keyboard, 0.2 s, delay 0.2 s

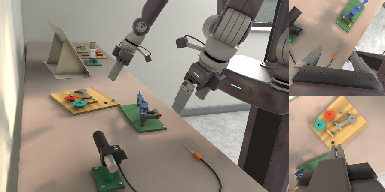R -103 304 1033, -43 90 -4, -12 -1 99, 8. L 140 248 670, -22 90 37, 69 -13 72, 94. Base. Camera 419, 3 34 94, 100 -7 0

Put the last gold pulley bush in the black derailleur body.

R> d38 f4 s11 q2 x8
